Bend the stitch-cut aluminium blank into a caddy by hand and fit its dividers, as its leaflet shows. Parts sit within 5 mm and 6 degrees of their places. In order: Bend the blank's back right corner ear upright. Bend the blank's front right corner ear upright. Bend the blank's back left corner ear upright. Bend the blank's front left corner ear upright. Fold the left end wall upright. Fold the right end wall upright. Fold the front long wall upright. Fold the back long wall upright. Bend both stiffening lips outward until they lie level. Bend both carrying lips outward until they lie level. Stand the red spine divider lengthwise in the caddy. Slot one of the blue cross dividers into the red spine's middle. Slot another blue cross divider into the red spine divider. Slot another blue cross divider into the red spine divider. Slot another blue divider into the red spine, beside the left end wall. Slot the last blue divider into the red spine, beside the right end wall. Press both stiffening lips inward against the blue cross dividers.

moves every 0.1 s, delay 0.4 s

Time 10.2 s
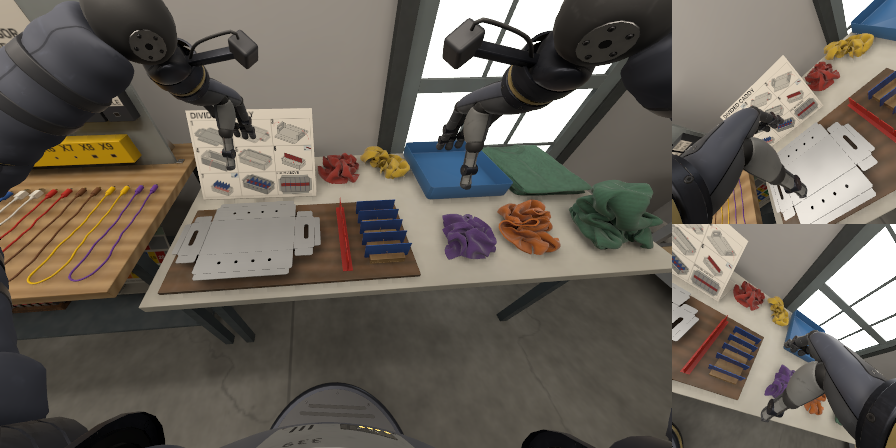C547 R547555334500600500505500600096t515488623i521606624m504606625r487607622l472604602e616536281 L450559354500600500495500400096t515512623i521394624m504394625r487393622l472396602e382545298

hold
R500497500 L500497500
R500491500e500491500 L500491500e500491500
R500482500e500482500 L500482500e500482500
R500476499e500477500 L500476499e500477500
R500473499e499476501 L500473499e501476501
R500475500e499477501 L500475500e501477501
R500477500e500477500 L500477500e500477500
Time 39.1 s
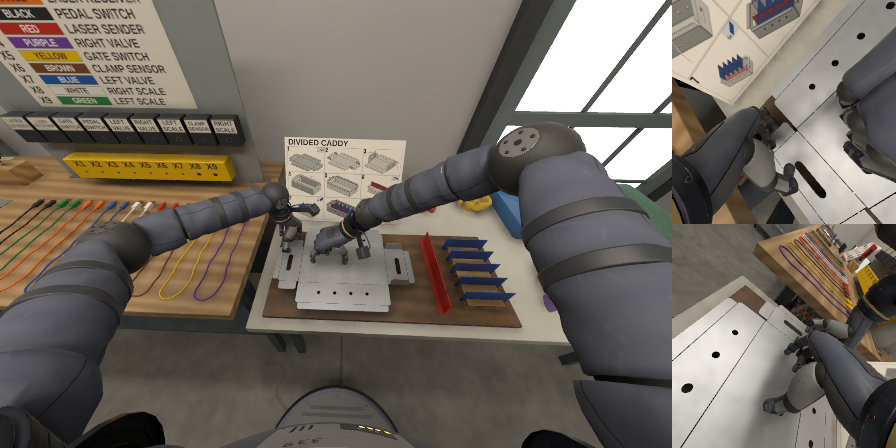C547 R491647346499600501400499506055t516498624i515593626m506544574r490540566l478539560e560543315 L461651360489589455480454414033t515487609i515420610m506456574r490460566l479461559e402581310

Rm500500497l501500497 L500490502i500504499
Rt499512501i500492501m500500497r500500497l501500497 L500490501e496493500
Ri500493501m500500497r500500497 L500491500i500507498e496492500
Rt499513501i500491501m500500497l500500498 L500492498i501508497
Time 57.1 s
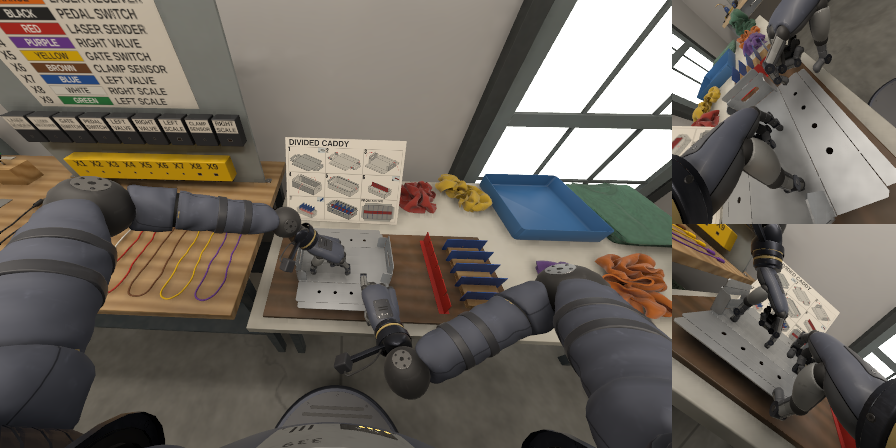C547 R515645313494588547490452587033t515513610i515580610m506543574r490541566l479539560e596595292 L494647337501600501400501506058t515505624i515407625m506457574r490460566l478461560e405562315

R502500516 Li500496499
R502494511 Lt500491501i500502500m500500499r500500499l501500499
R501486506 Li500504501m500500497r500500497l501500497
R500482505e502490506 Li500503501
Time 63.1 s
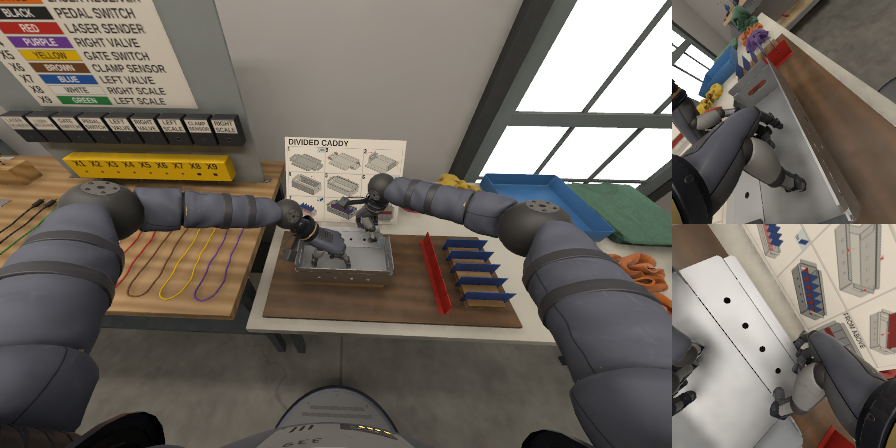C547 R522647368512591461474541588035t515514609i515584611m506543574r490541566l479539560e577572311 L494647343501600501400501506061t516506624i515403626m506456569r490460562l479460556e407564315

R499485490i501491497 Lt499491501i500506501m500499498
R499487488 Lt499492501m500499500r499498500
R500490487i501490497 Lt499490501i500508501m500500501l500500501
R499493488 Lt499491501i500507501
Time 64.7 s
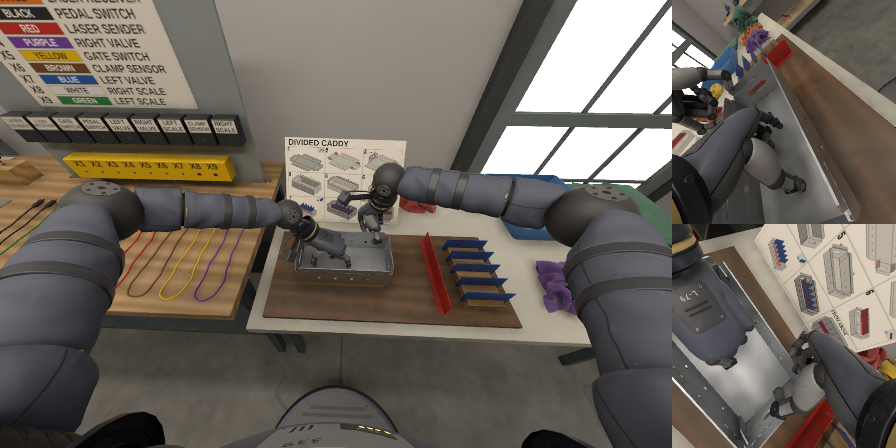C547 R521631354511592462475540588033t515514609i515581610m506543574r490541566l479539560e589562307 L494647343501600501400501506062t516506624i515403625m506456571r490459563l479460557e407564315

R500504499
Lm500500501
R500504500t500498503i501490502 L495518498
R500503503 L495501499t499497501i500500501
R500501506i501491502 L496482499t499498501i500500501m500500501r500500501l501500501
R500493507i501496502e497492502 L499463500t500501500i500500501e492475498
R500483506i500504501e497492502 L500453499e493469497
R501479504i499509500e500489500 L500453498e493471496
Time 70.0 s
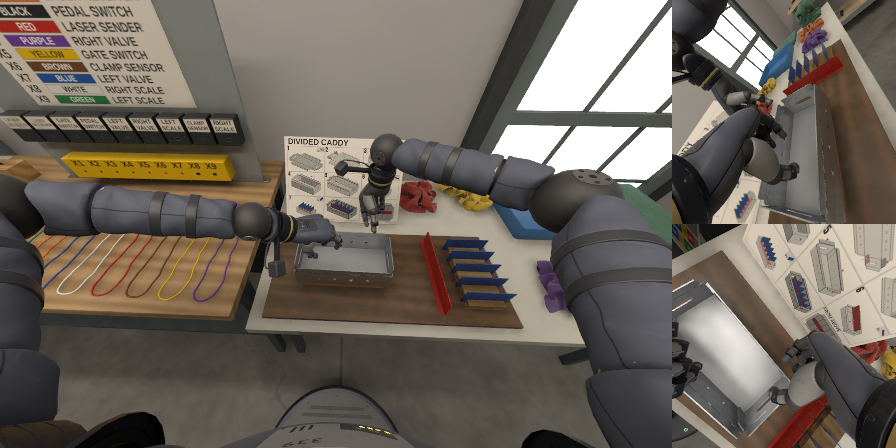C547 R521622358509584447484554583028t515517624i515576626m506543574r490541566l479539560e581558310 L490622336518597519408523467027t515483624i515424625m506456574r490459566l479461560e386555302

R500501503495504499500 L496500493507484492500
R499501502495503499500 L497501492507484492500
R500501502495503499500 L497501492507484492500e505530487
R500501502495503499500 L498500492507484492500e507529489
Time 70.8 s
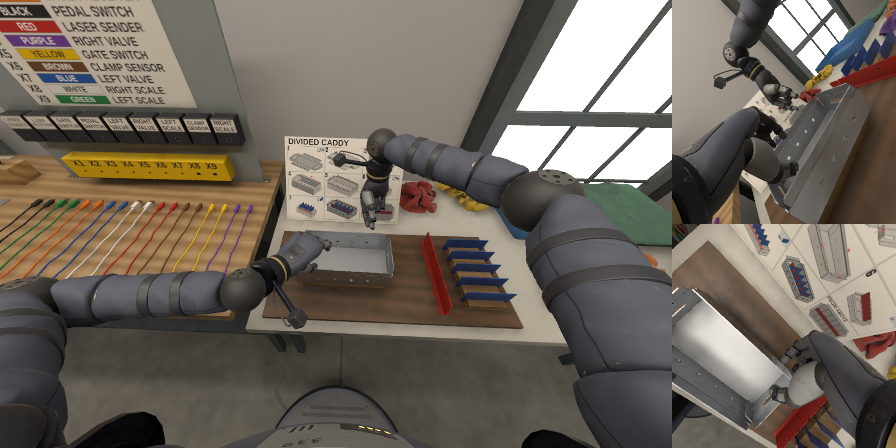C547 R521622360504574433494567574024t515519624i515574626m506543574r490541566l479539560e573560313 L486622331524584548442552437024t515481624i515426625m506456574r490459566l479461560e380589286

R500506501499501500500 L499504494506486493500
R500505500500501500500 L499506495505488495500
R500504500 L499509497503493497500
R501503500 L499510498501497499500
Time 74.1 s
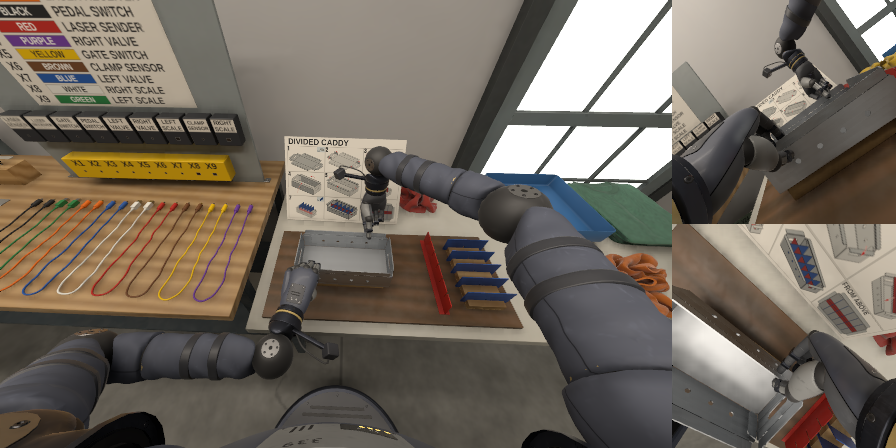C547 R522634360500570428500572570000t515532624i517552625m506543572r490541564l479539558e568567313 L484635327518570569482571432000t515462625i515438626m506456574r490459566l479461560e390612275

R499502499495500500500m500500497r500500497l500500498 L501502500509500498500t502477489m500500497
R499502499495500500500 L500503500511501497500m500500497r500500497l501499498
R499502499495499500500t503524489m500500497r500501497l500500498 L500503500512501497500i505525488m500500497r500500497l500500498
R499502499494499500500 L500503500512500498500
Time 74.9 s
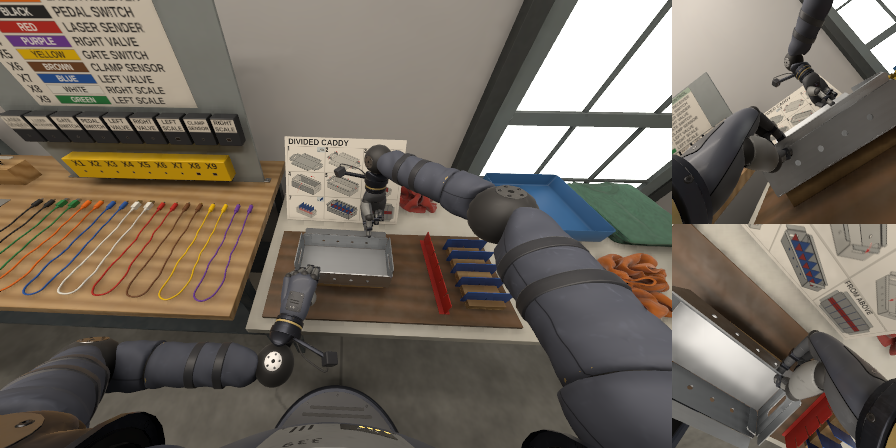C547 R522634361500565424500576565000t515537623i517549624m507544565r490541558l479540552e563568314 L484635326521557579486582445000t515458623i516443625m506456567r490459560l479460554e390614272

Rm500501499r500501499l500501499
Lm500499499r500499499l500499499
L501500502501501500500
Rt503518493i504483491 Lt503485493i504521491
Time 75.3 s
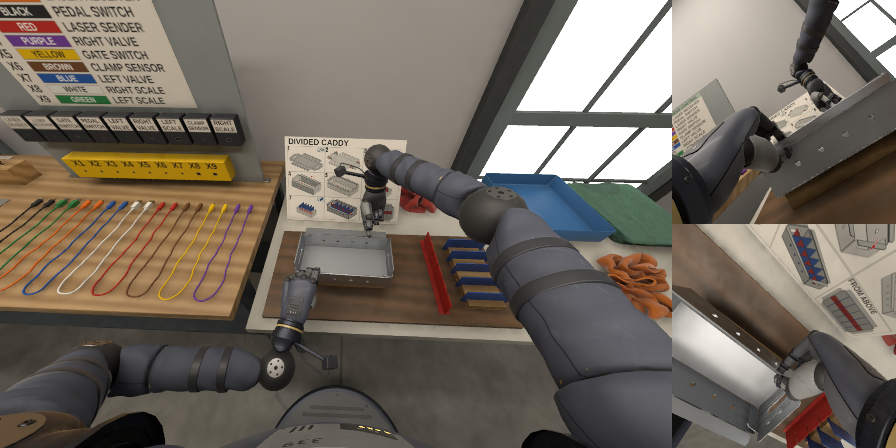C547 R522634361500562422500578562000t515537623i517549624m507545563r490542557l478541551e560569314 L483635326521551583487586450000t515457622i516442625m507456564r490459557l479460552e391615271

Rt501506498i501494498 Lt501495498i501507497m500501500
R499501499t500499500i500501500 L500500502t500501500i500499500r500501501l500501501
Rt500498500i500502500 L500500501t500502500i500498500
R499500501500499500500t500497500i500503500 L500499500500500500500t500504500i500497500
R500496503507500500500t500496500i499504500 L500495498493500502500t500505501i500496500e497495504
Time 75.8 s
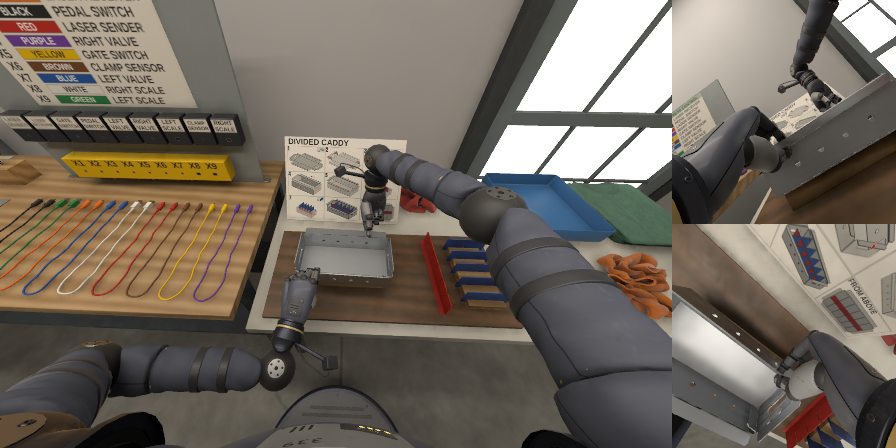C547 R522634361500562422500578562000t515537623i517549624m507545563r490543556l478542551e560569314 L484635326521551583487586451000t515456622i516442625m507455563r490458556l478458551e391615271

R501492504515500500500t500487500i498518500m500500502r500498504l500499501e534485498 L499492497485500504500t500516502i500488500m500500502r500501502l501501503e494492506
R502492501519500501500t500476500i499520501m500497505r500499504l501498505 L500492497482500505500t500524502i499481500m500501507r500501506e495491507
R501494497519500501500t500474501i499525502m500498508r500498507l500498504 L501494498481500504500t500530501i499475500m500501505e498493509
R500497495519501501500t500483501i500522501m500499504l501499506 L500496500481500504500i500483500m500500506r500500503l500501505e500493511
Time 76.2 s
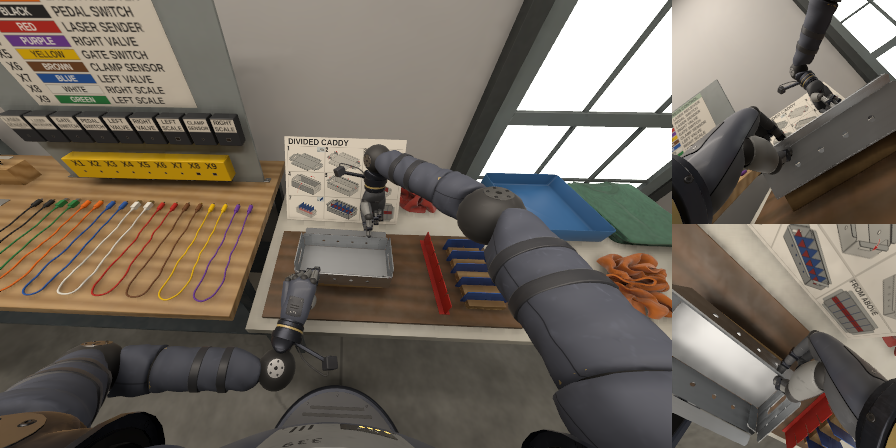C547 R521634361501563422500578563000t515533623i517552624m507545563r490543556l478542551e559569314 L484635326521552583487585450000t515459622i516439625m507456563r490459557l478459552e391615270

R500500493519501500500m500500506r500500504 L500498501482501505500t500513500m500500505r500500502e502493513
R500500491518500500500t500499500i500508499m500500505r500500502l501500504 L500499502482501505500m500500505r500500502
R500500490518500501500r500500502l500500502 L501499502481500505500
R500501491519500501500r500500502 L501500502481500504500r500500502l501500501
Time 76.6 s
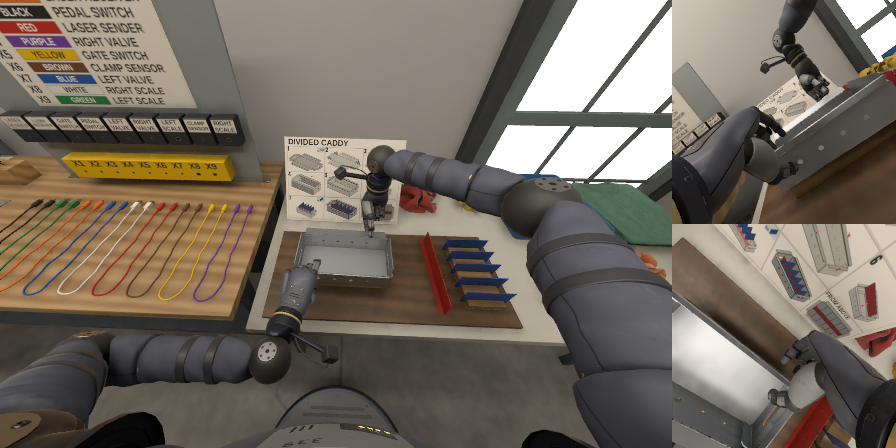C547 R522632362501582443500557582035t515509624i515576626m507543569r490541561l478540555e574563312 L483633325517573566482568429033t515485624i515417626m507457569r490460562l479460555e389612274

R500501491519500501500 L501500503481500504500
R500502491518500500500r500500501l500500501 L500501503481500505500e508489521
R500502491518500500500 L500501503481500505500
R501502491518500500500 L500501503481500505500
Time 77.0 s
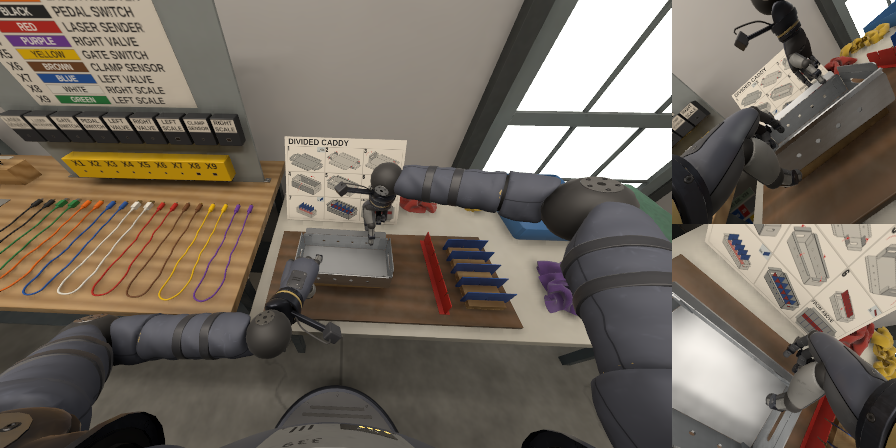C547 R522632359500595468500532595044t515506624i515587625m507543574r490540565l479539559e587560308 L483633324511590543477545414044t515494624i515412625m507457574r490460564l478461559e391609280

R501502492517500501500 L501501502482500504500
R500508495511500501500 L501507501489501503500
R499513498 L500513500
R499514501e497507501 L499516499
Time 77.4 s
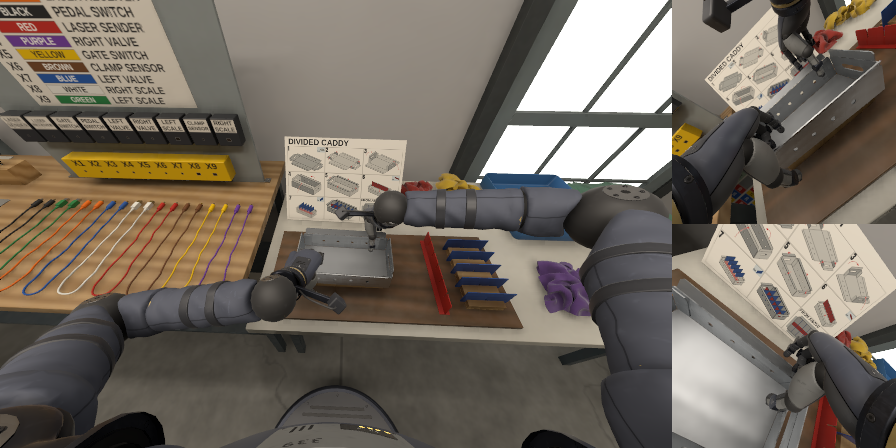C547 R522633356500600496500504600044t515506624i515588625m507543574r490540566l478539560e593560304 L483634325504599517475517405044t515494624i515412625m507457574r491460565l479461559e394605288

R500512502e496503502 L499514498
R501513503 L499513494
R501514505 L499512493m499499504
R501516505m499500502 L499512495
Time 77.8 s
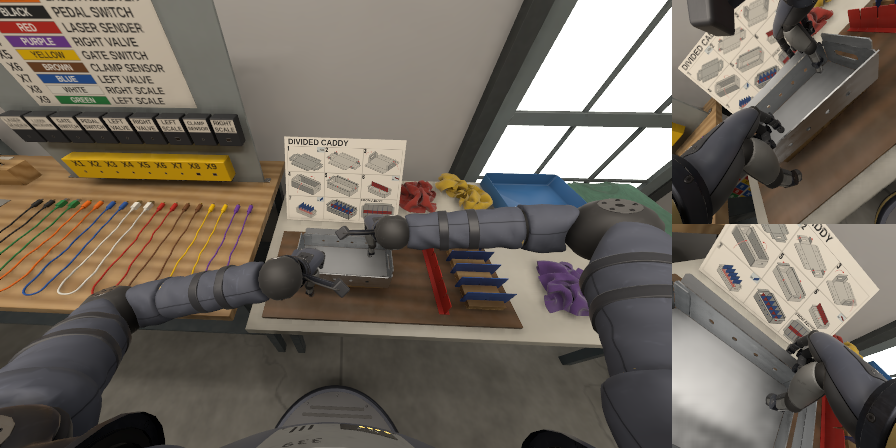C547 R522637355500600509500491600044t515506624i515588625m507543574r490540566l478539560e595565302 L483637325501600504473504404044t515494624i515412625m507457572r491460565l479461559e397604291

R501515503 L499511496m499499504
R500511500 L499509497
Lm500500504
hold
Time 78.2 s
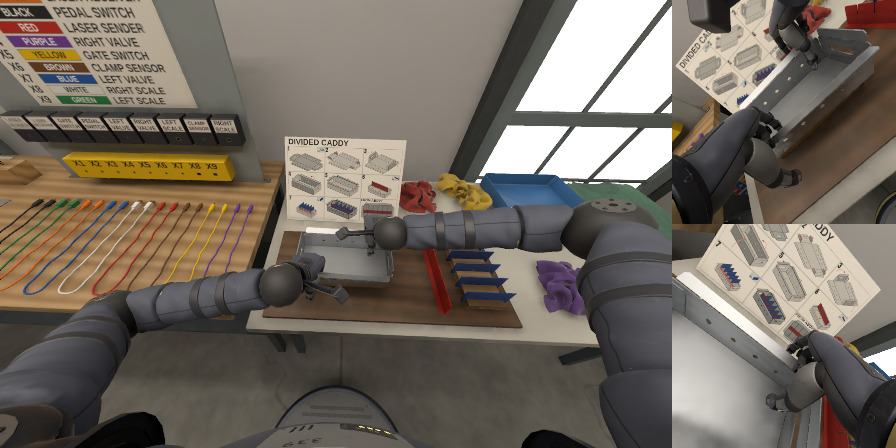C547 R522639357500599510500490599045t515506624i515588625m507543573r490540566l478539560e595566303 L483640323501600504473504404044t515494624i515412625m506456572r491460565l479461559e396605290

Lm500501504
Rm500500503 Lm500501504
Lm500501504
Lm500501504
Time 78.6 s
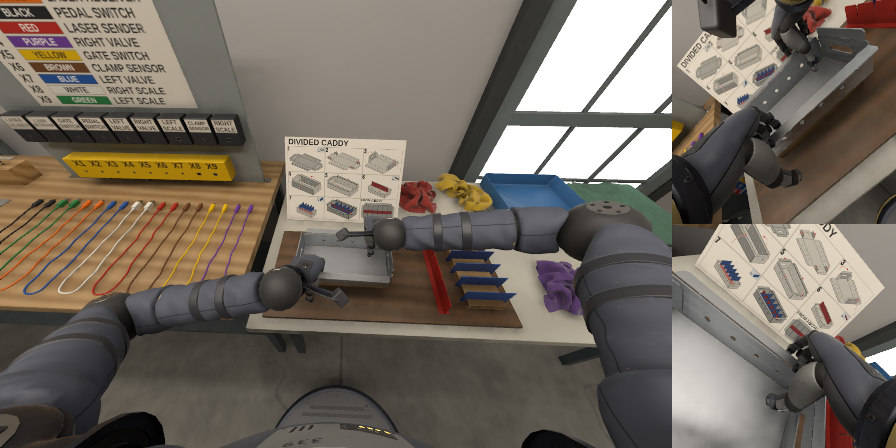C547 R522640358500599510500490599045t515506624i515588625m506543573r490540566l478539560e594567304 L483640323501600505474505404045t515494624i515412625m506455573r491460565l479461559e396606289

hold
Rm500500504
hold
R500504500t500504500i500495500m500500503 L499506499t500496500i500504500m500500501
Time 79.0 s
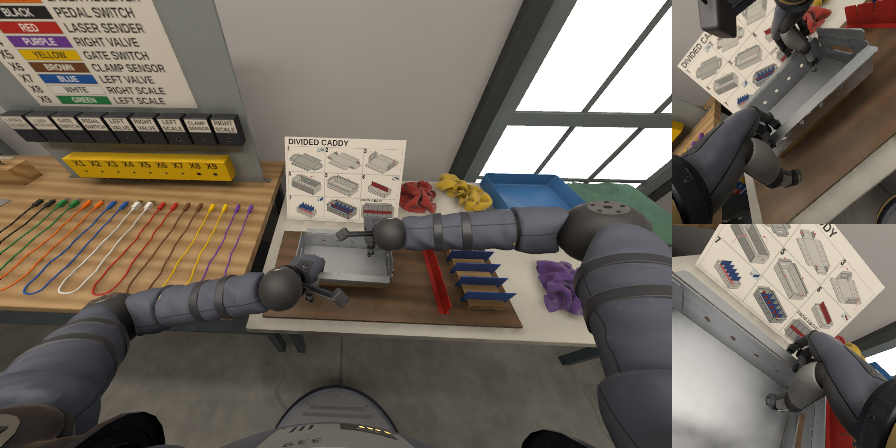C547 R522640358500599510500490599045t515506624i515588625m506544573r490540566l478539560e594567304 L483640323501600505473506404044t515494624i515412625m506457574r491460565l479461559e396606289

R500485500t500512500i500487500m500500502 L499488499t500488500i500512500m500499500e501493507
R500465499499499500500m500500501 L499469500498501500500e502486514
R502463495499492499500t500511500i500488500m500500499 L498465503499506500500t500489500i500512500
R504477489499485499500t500509500i500488500 L496476504499513501500t500491500i500501500
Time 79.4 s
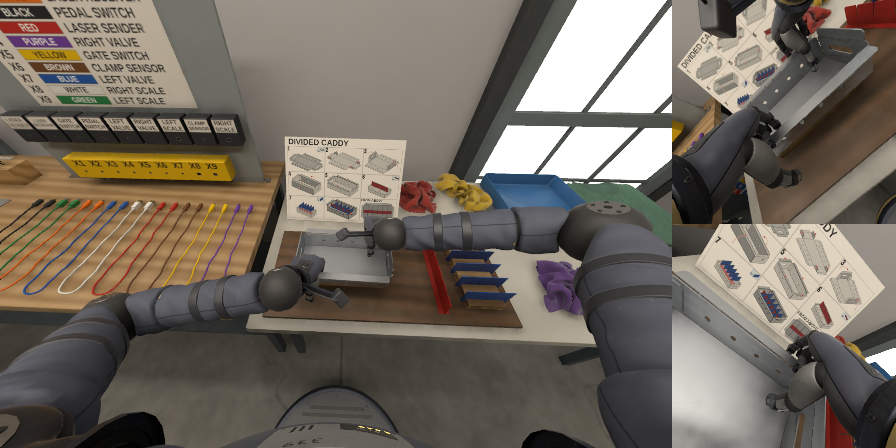C547 R522640358500599510500490599044t515506624i515587625m506543573r490540566l478539560e594567304 L483640323501600505473505404044t515494624i515412625m506457575r491460565l479461559e396606289

R505489488499482499500t500508500i500490500 L495487507499517501500t500492500i500497500
R506496489498482499500t500509500i500495500 L495495508499518501500t500491500
R506498489498482498500t500501499i500497499e516489489 L494498508499518500500t500498499i500510499m500500499
R505499488498481498500t501510498i502487497m500500498r500500498l501500498e513488489 L493498508499517500500t500499500i499504500e489490494
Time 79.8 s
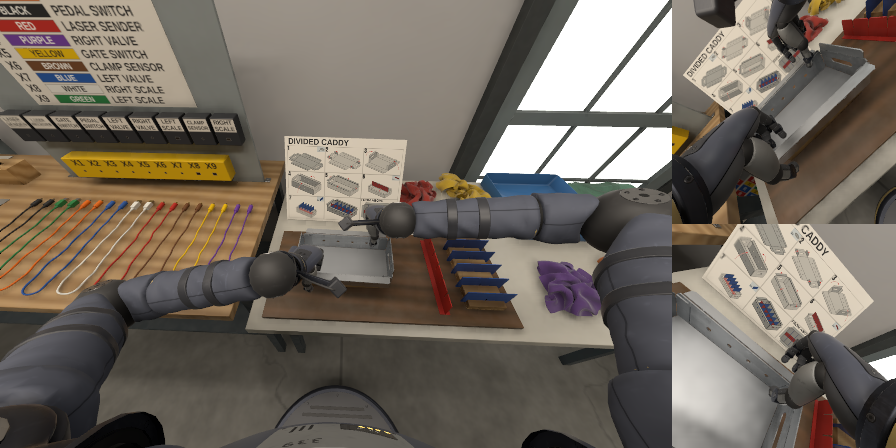C547 R523629356500600508492492599025t515519624i515573625m506543575r490540566l478539560e597560302 L482629323500600503467503406025t515481624i516426626m506456575r491460565l479461559e396601293

R504498488498481499500t500501500i500499500m500501500r500499500l501500500e512489489 L493498507499517501500t500498500i500511500e486485497
R505498488498482499500t501510498i501492498m500500499r500500499l500500499e512490489 L494499507499518501500t501493499i501505499
R506497489498482499500t499498501i498506501m500500501r500500501l500500501e510489490 L495498508499518501500t501481495i502517496m500500497r499499498l500499498
R505498489498481499500i499504501e509487491 L495498507499518500500t500501500i500502500m500500501r500500501l500499500
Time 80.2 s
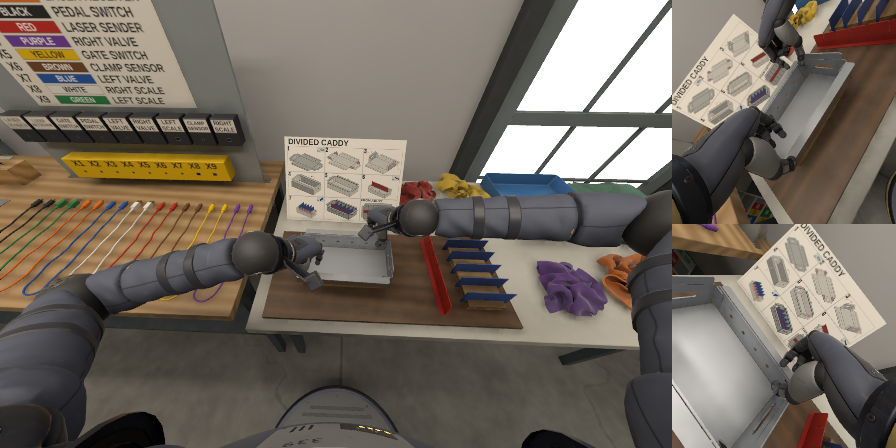C547 R525627350500600506465494594013t515526624i516565625m506543574r490540566l478539560e605556296 L480627326500600502443501418017t515473624i515427625m506456574r491460565l479461559e388594292

R505498489498481499500 L494498507499517500500t500495499i500508499m500500499r500500499l500500499
R505499488498481499500t500499501 L493499507499517501500t499509503i498495502m500500502r500500502l500500501
R505498488498481499500 L494498507499518501500t500498500i500503499r499500500
R506498488498481498500 L495498508499518501500t499506501i499496501r500500501l500500501
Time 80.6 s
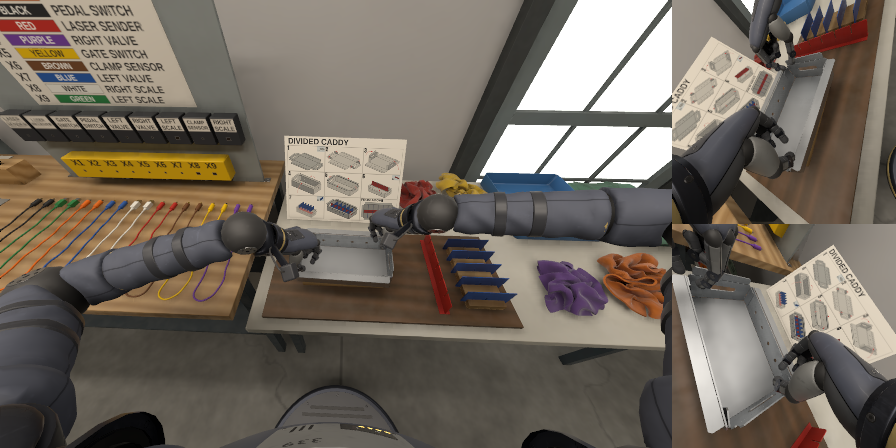C547 R527625345501600504441497580005t516532623i516560624m506544574r490540566l479539559e609551292 L478626329498600500423499436000t516463622i517439623m506456572r490459564l479461559e383588291

R505498488498481498500 L495498508500518501500t500504501
R505498488498481499500 L494498507500518501500
R505498488498481499500 L494498507499517501500
R505499488498482498500 L495498507499517501500
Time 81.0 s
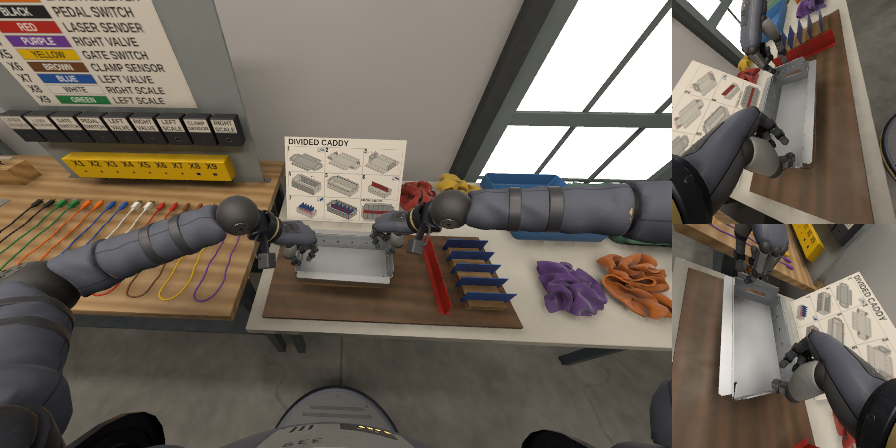C547 R529625340502600502420500560010t515529625i516564625m506544574r490540566l479539560e612546289 L475625332497600500409497458004t515467624i516438624m506456574r490460566l479461559e382584292

R504501489499483499500 L496501506499516501500
R504503490499485499500 L495505505499514501500
R503509494499490499500 L497509504500509500500
R501512498 L499511501
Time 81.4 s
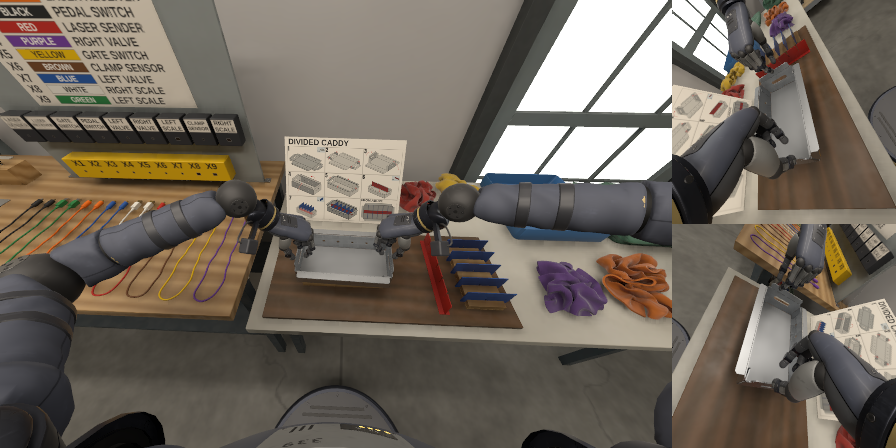C547 R531624335504600500407504536009t515529625i516564625m506544574r490540566l479539560e614546287 L473624336495600500402496483010t515471625i515436625m506456574r490460566l479461560e383582294

R500509499e497501503 L499508500
hold
hold
hold
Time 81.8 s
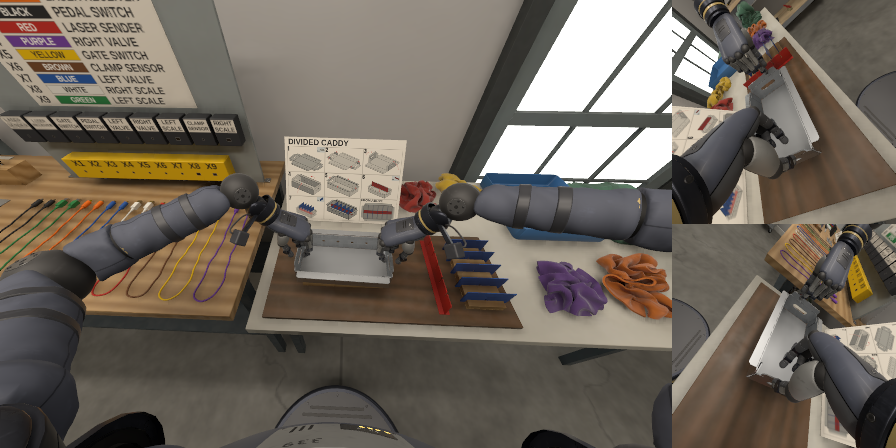C547 R533626332505600499402505518009t515529625i516564625m506544574r490540566l479539560e614549286 L471627338495600500400495500010t515471625i515436625m506456574r490460566l479461560e385582296

R501508501500499500500 L500508500
R501516502 L500517500
R501521502 L500521500
R500521501500500501500 L500521500e501505498
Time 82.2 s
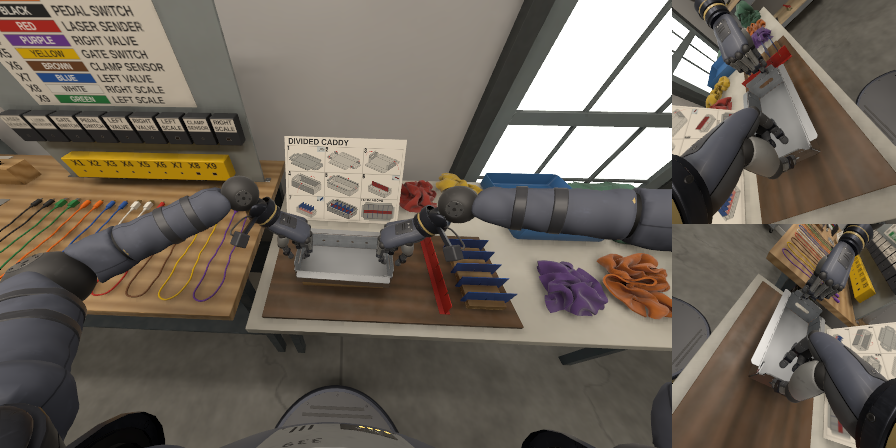C547 R533627331505600499402505518009t515529625i516564625m506544574r490540566l479539560e614549287 L471628338495600500400495500010t515471625i515436625m506456574r490460566l479461560e385583295

R499517500501500504500 L501515500500500495500
R499511500501501509500 L501509499500500490500
R499505499502500513500 L501504499500500486500
R499501499503500516500 L501501499500500483500
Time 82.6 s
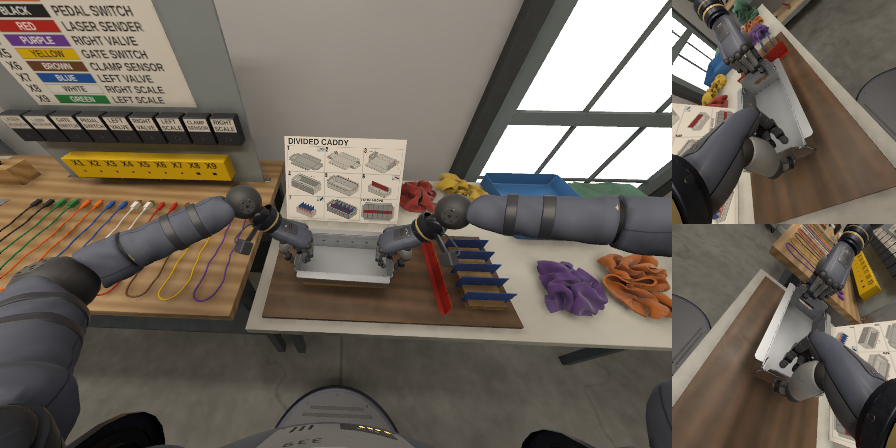C547 R533634332505600499402505518009t515529625i516564625m506544574r490540566l479539560e613552288 L471635338495600500400495500010t515471625i515436625m506456574r490460566l479461560e386585294

R500501499503500518500 L500501499500500482500
R501501499502500519500t500502499 L499501499500500482500t501497499
R502501499502500519500t501504499 L499502499500500482500t501495499
R502502499503500519500t501506498 L497502500500500482500
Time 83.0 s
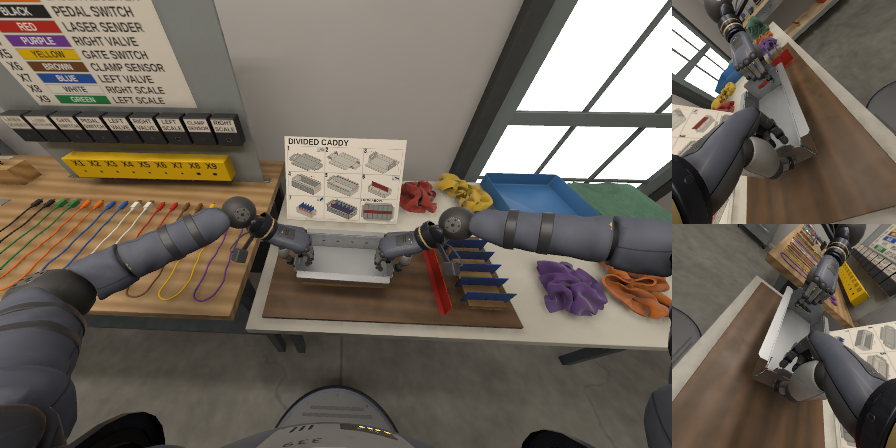C547 R532638332491600502402490517011t515528625i516564625m506544574r490540565l479539560e616560285 L472638338511599500401511501012t515473625i515436625m506456574r490459565l479461560e384589291

R503503499503500519500t501508498 L496503500499500481500t501491498
R504503499502500518500t501510498 L496504500499500482500t502490498m500502499
R503504500501500512500t502511498 L498504500500500488500t502489498
Rt502512498m500497499 Lt502489498m500503499
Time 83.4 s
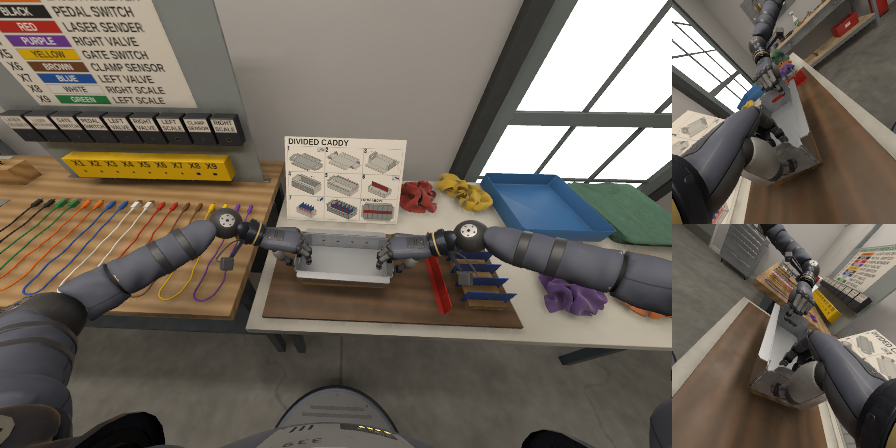C547 R531637332465593507408464516016t514523625i515564625m506545575r490540566l479539560e621572275 L473637338536593500407536501017t514477625i515436625m506455575r490460566l479461560e381594284

R499503500 Lt501488498
Rt502512498m500497499 Lm500503499
Rm501497499 Lt501487498m500503498
Rt502512498 L502503499499500499500m500503498
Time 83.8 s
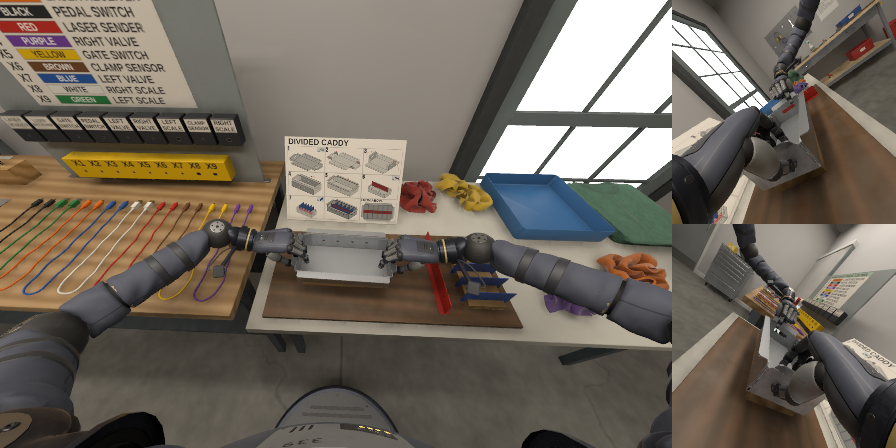C547 R532637333447585510417447515015t515525624i515564625m506545575r490540566l479539560e622581268 L472636338554584501416554501015t515475625i515436625m506455575r490460566l479461560e381600278

Rt502513498m500497499 Lt502486497m500503498
Rm500497498 Lm500503498
Rt501513497 Lt502486497
Rt501513497
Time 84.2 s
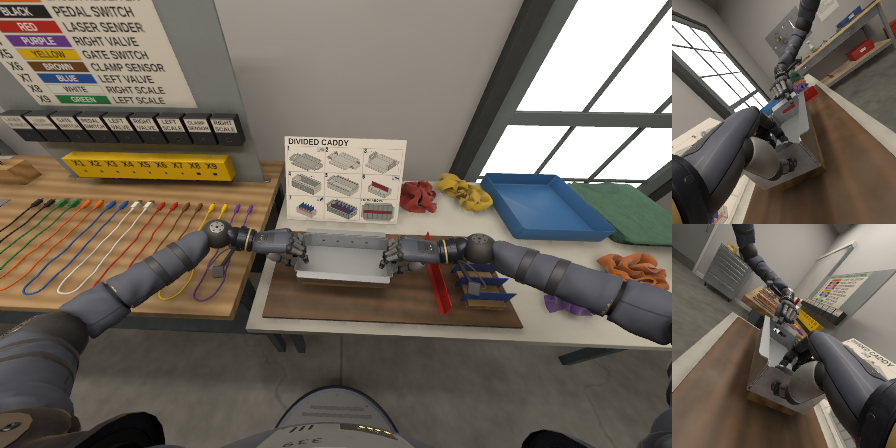C547 R533637332447585510417447515013t515526625i516564625m506544575r490540566l479539560e622582268 L471637338554584501416554501013t515474625i515436625m506456575r490460566l479461560e381600278

Rt501514497 Lm500502498
Rm500499498 Lt502486497
hold
R497501499500500498500t501506498i499508500e499502500 L504501499499500502500t502494497i500492500m500501498
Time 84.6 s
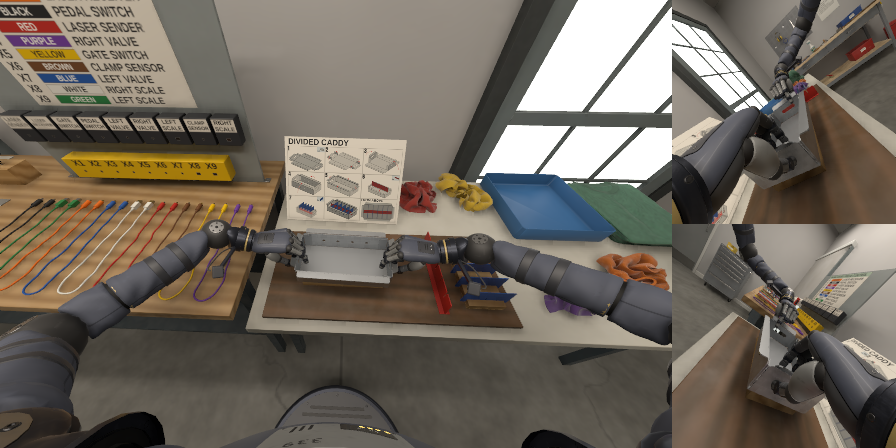C547 R533637332448585510417447515011t515527625i516564625m506543574r490540566l479539560e622582268 L471637338554584500416554500011t515473625i515436625m506457575r490460566l479461560e381600278

R497500499498500491500t501495499i499516500e500495503 L503500499499500510500t501504498i500483500
R498498499497500485500t501484499i499522500m500499499 L502499499500501515500t502515499i500478500
R501497499497500482500t501480500i500516500 L499497499500501517500t502518500e496478515
R505496499497500482500t500483500m500501501 L495496500500500518500t500517501m500499501
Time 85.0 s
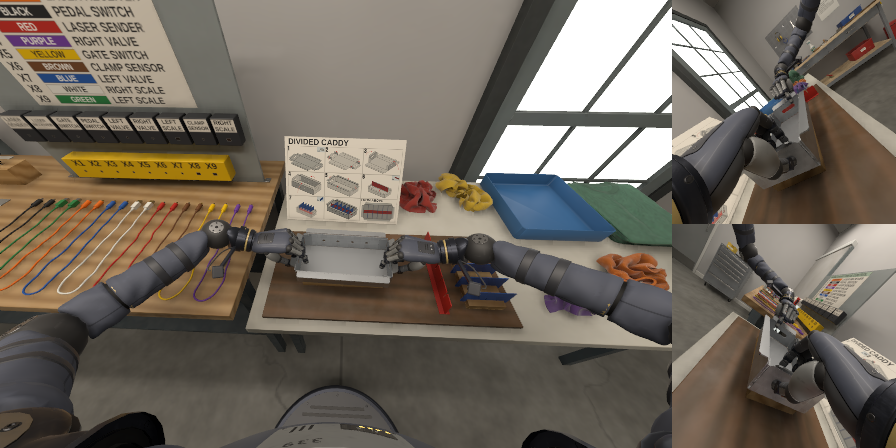C547 R533637332448585510416447515011t515528625i515564625m506543574r490540566l479539560e622582268 L471637338553585500415553500011t515473625i515436625m506457574r490460566l479461560e381600278

R508496499497500482500 L492496501500500518500t499510501m500498502
R510496499497500482500m500502501 L490496500500500518500
R511496499497500482500m500501501 L490496500500500518500t499502500
R509500499498500486500 L491500501500500515500
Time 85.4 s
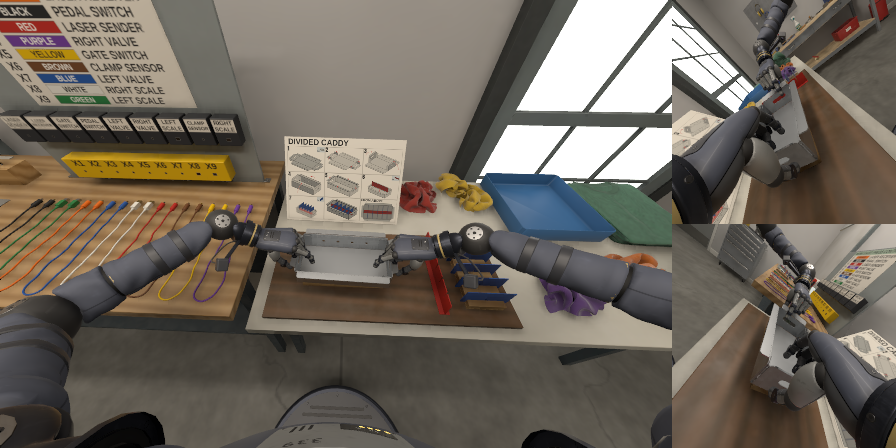C547 R534637332468595506407468517036t516512624i515586626m506542573r490540566l479539560e622576271 L470637337533595500405533501035t517487624i515414625m506458573r490460566l479461560e380594282

R504508499499500493500 L496508501500500508500
R502513500 L498513500
R504512500 L496512500
R506513499 L495513500
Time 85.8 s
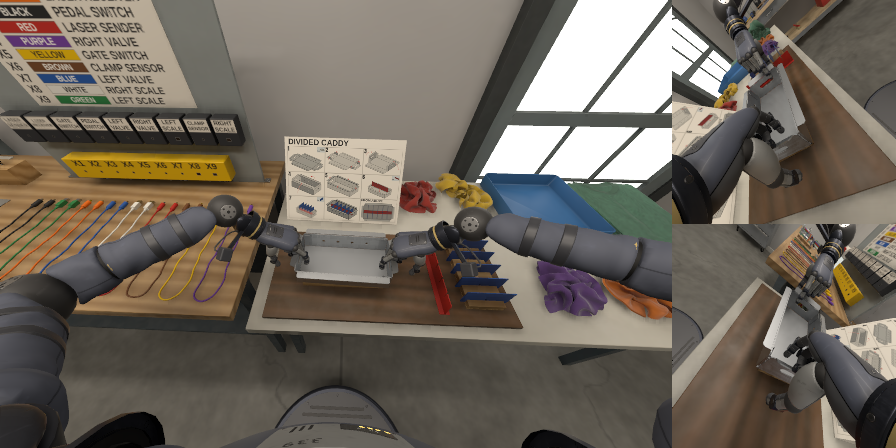C547 R538636331491600501402491518044t516506624i515587625m506543574r490540566l479539560e621566276 L466636338509600500400509501044t515494624i515413625m506456575r490460566l479461560e380586288

R505513499 L496514499
R503512500m499500503 L497512499m500500503
Rm499500504
Lm500500503
